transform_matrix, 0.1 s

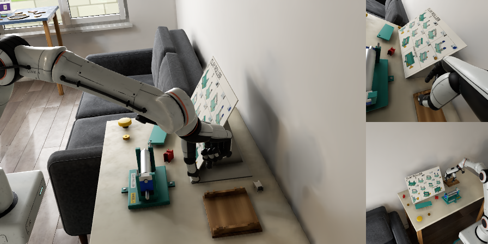R 708 -90 101, 2 5 -100, 65 76 5, 29, tips 22 29 177, 22 98 178, 9 62 105, -14 57 94, -31 55 84. Base. Camera 596 -1030 730, 6 89 -45, 99 -11 -8
matrix: -0.763 0.645 0.024 0.708 0.646 0.762 0.048 -0.090 0.013 0.052 -0.999 0.101; gripper: 0.029; thumb: 0.022 0.029 0.177; index: 0.022 0.098 0.178; middle: 0.009 0.062 0.105; ring: -0.014 0.057 0.094; little: -0.031 0.055 0.084
base: 0.000 0.000 0.000

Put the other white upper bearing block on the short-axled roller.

matrix: -0.647 0.761 0.050 0.745 0.763 0.646 0.036 -0.086 -0.005 0.062 -0.998 0.092; gripper: 0.021; thumb: 0.021 0.034 0.177; index: 0.021 0.094 0.178; middle: 0.009 0.062 0.106; little: -0.030 0.055 0.084
